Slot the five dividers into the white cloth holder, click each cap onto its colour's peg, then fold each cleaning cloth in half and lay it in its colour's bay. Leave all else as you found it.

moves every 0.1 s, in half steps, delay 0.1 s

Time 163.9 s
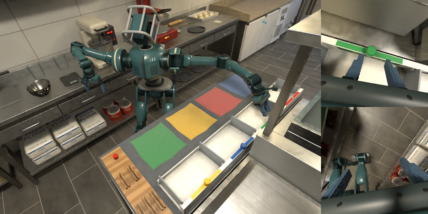C541 R371678505500600500402500518110e334622571 L638693443539582458426500432047e596656538

L401496486502514500500
L399498484502514502500e499504504
L399500484500514500500e499508496
L399500484500514500500
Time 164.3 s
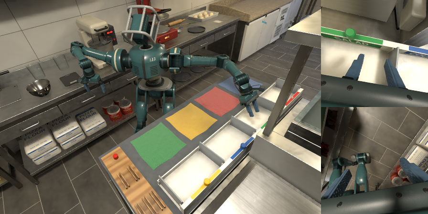C541 R371678505500600500402500518110e334622571 L617692440535582455420500440047e596657539

L399500484500516502500
L399498484502516502500
L399498486502514500500
L397498484500514500500
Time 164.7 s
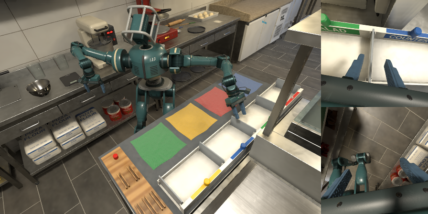C541 R371678505500600500402500518110e334622571 L596692436529582451414500449047e596655536

L399498484500516502500
L399498484500516502500
L399498484500514500500
L399498486500514500500
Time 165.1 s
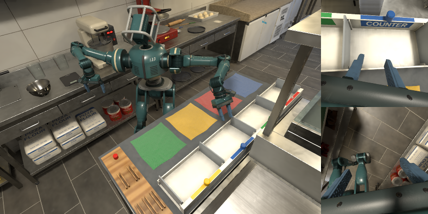C541 R371678505500600500402500518110e334622571 L575691433524582448409500458047e595651528

L399498486500514500500
L399498486500516502500
L399498484500516502500e475470445
L399498484500514500500e474468441
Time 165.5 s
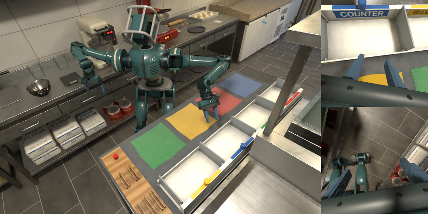C541 R371678505500600500402500518110e334622571 L554691429518582446405500468047e591647517

L399496484500514500500e470468440
L397502488502516500500
L397504486500516500500
L399508486500514500500
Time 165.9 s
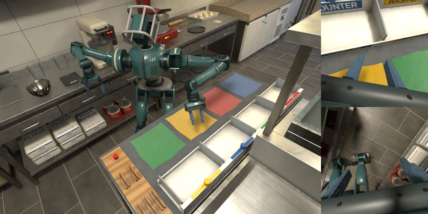C541 R371678505500600500402500518110e334622571 L533691426513582445402500478047e584641504

L401510486500514502500
L401510486500516502500
L399510486500516500500e443480443
L399508486500516500500
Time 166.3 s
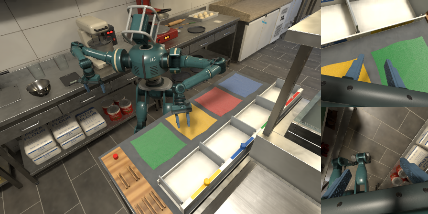C541 R371678505499600500402500518110e334622571 L512693423507582443401500488047e573637491

L399508486500514500500
L399510488500514502500
L399510488500516502500
L399510486500516500500e426496458
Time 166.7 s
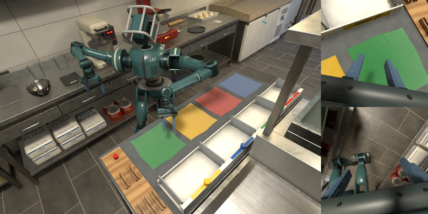C541 R371678505500600500402500518110e334622571 L491695420500582443400500499047e559636480

L401508486500516500500e422496462
L401508486500514500500e424498468
L401510488500514502500e426504472
L399510488500516502500
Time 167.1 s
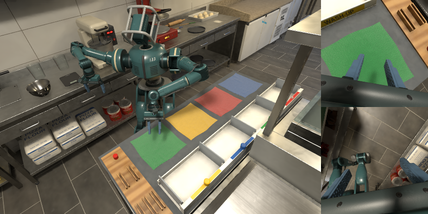C541 R371678505500600500402500518110e334622571 L470697417495582444400500509047e542636473

L399508488500516500500
L399510488500514500500
L399510488498514502500
L403510487498516502500
